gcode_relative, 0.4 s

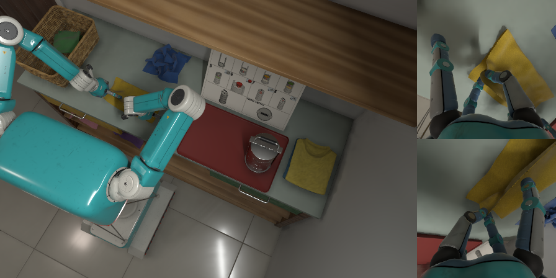R 394 -102 49, 34 -2 -94, 94 -6 34, 0, tips 0 -6 125, 76 0 122, 0 1 126, -83 0 119. L 411 142 47, 33 -2 -94, 94 -6 33, 0, tips 0 5 123, 84 0 118, 0 -7 123, -75 0 122. Base. Camera -44 -583 1330, 31 14 -94, 40 -92 0

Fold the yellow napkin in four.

T1 G91 G1 X-1.3 Y0.2 Z-2.3 A-0.4 B-0.2 C0.0 S0.0
T2 G91 G1 X-1.4 Y0.3 Z-1.9
